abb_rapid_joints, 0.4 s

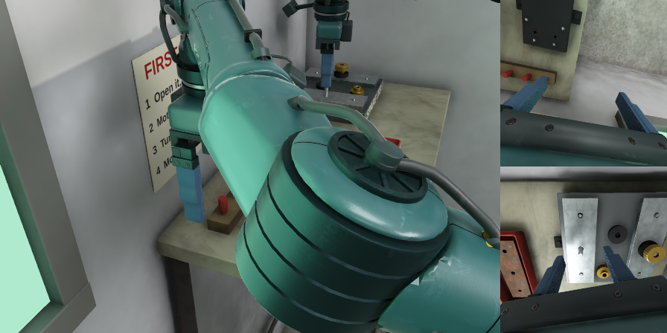R joints -55 135 41 59 -59 85 -12, 546 -447 936, 0 0 -100, 24 -97 0, 62. L joints 114 18 -97 71 111 -98 53, 521 82 1000, 0 0 -100, 0 100 0, 110. Torso joints 267. Base. Camera 284 493 1317, 37 -76 -53, -91 -41 -3
T_ROB_R: MoveAbsJ [-55.0,134.6,41.4,59.2,-58.5,84.7,-11.6], vmax, fine, tool0;
T_ROB_R: g_MoveTo 61.7;
T_ROB_L: MoveAbsJ [113.8,18.1,-97.4,70.8,111.3,-97.6,52.7], vmax, fine, tool0;
T_ROB_L: g_MoveTo 110.0;
Set_torso [266.8];
Set_base [0.0,0.0,0.0];

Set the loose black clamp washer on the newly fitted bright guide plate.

T_ROB_R: MoveAbsJ [-60.1,135.6,46.3,49.2,-60.6,88.2,-59.5], vmax, fine, tool0;
T_ROB_L: MoveAbsJ [113.8,18.1,-97.3,70.8,111.3,-97.6,52.7], vmax, fine, tool0;
Set_base [-0.2,-0.1,0.0];
